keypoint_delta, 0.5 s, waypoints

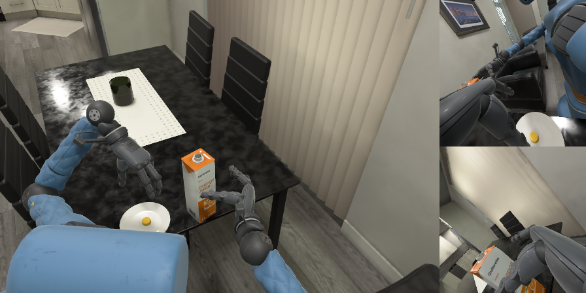R -2 644 623, -75 14 65, 66 3 75, 96, tips 17 -12 122, 29 104 124, 6 106 124, -18 106 121. L -229 670 636, 3 98 -22, -89 13 45, 96, tips 17 11 122, 29 -105 124, 6 -105 125, -13 -41 66. Camera 1578, 0 64 77, 100 1 0

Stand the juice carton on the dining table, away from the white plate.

R500500500503500503497500496t500500500i500502499m500501500r500499500 L485413542521479387544474506t500500500i500500501m500500499r500500500
